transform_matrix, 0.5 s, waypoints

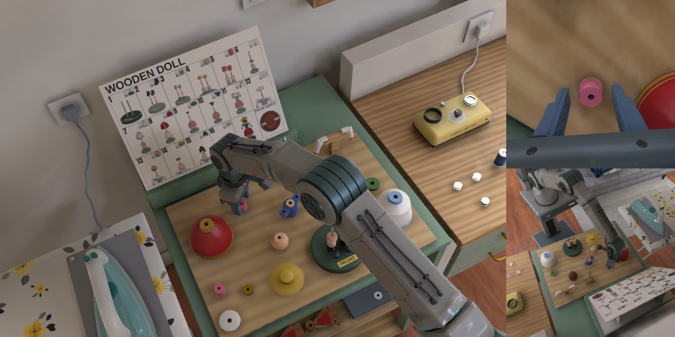R 707 55 43, -1 0 -100, -54 84 0, 45. Camera 71 355 1201, 50 -28 -82, -60 -79 -10
matrix: -0.843 -0.538 -0.009 0.707 -0.538 0.843 -0.004 0.055 0.010 0.002 -1.000 0.043; gripper: 0.045

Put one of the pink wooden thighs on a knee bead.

matrix: -0.843 -0.538 -0.007 0.707 -0.538 0.843 -0.005 0.055 0.009 -0.001 -1.000 0.034; gripper: 0.022
